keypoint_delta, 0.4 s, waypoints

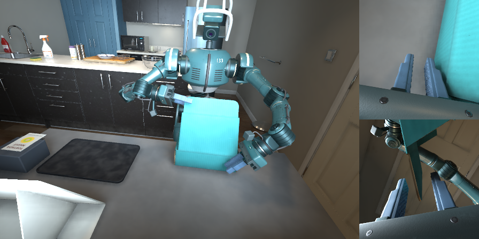R 52 243 629, 96 15 -22, 8 61 79, 36. L 206 427 462, -67 74 3, 6 2 100, 18. Base. Camera 477, 2 46 89, 100 -5 0

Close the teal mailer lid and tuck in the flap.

R501500500502522527496478470 L500500500 B500500500
